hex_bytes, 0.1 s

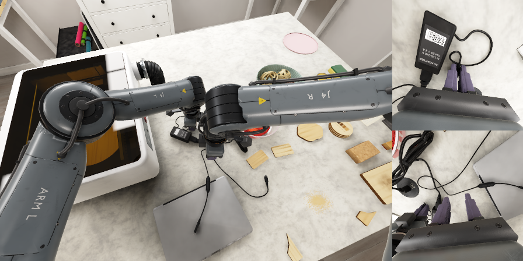R 54 521 179, 0 100 -1, -1 -1 -100, 36. L -18 637 342, 0 100 1, 15 -1 99, 10. Base. Camera 652, 0 89 45, 100 0 0

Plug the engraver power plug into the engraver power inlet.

8008008008008008009DD8037FE750800800800F04800800800
